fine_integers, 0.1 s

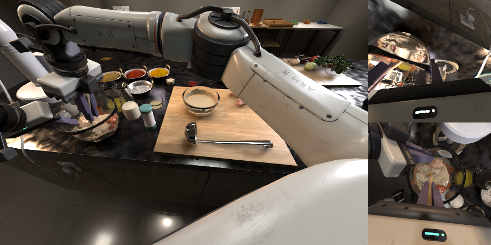R 540 146 115, 17 24 -96, 82 -58 0, 11. L 590 245 62, 61 -17 -78, -1 97 -22, 11. Base. Head -22 47. Camera 144 -30 402, 63 -26 -73, -38 -93 0
54022,14638,11506,-26443,-13717,-3929,1057,59020,24512,6240,-1093,24797,-2755,1091,0,0,0,-3845,8210

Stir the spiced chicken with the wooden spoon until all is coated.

51736,13145,12761,-26414,-14047,-2411,144,58920,24421,5873,-1193,24842,-2869,0,-8,-1,-2,-3842,8210
